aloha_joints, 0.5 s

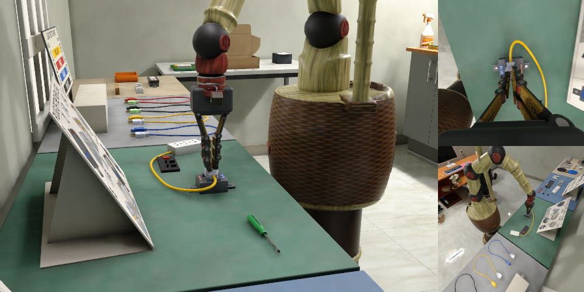R joints -49 16 39 91 0 34 129, 384 413 67, 1 1 -100, 98 19 1, 4. Torso joints 241. Base. Camera 377 1470 419, -1 -96 -29, -100 1 -1
[-0.863, 0.273, 0.675, 1.590, -0.002, 0.586, 2.243, 0.03, 0.241, 0.000, 0.000, 0.000]

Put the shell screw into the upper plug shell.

[-0.865, 0.278, 0.672, 1.584, -0.002, 0.592, 2.246, 0.00, 0.241, 0.000, 0.000, 0.000]
